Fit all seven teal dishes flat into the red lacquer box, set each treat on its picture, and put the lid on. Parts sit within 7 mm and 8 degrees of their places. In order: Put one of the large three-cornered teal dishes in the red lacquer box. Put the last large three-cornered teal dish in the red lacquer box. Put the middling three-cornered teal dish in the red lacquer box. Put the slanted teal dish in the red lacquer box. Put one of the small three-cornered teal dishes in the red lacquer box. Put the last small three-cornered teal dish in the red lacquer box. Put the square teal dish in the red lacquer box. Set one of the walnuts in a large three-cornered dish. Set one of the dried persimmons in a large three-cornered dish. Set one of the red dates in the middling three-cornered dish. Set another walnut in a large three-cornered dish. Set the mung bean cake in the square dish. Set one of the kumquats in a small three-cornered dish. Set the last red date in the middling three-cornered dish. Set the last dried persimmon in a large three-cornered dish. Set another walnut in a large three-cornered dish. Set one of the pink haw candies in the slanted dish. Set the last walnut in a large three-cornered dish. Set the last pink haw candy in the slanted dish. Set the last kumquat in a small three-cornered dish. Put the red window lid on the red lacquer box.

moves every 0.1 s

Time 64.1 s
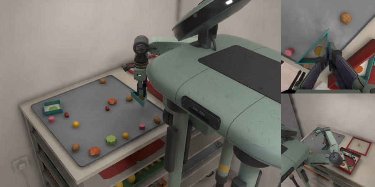C534 R500694540500600500529500596002e590638527

R544496534500536500500
R545497535500536500500
R545498534500536499500
R544499534500536499500
R543500534501535499500
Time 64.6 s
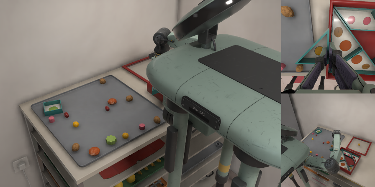C534 R524692559500600499582501557002e602636514

R544502535501536499500
R542504533501535500500
R539507530501532500500
R535510526500528500500
R526513520500521499500
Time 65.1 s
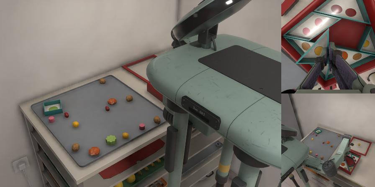C534 R544695574500600500600500504002e606636508

R519515516501516499500
R510513509501509500500
R504510503
R501505501
R500502501500500499500
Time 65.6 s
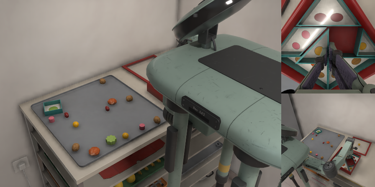C534 R551701580500600500599500484002e606638509

hold
R499499500500500500500
R500500500
R500502500
R500504500501500500500
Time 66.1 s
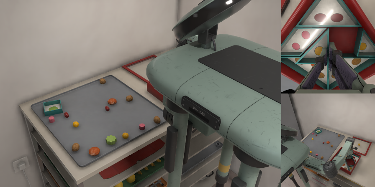C534 R551702580500600500599500484002e606638509

R499504500
R499504500501500500500
R499505500
R500505500
R500505500
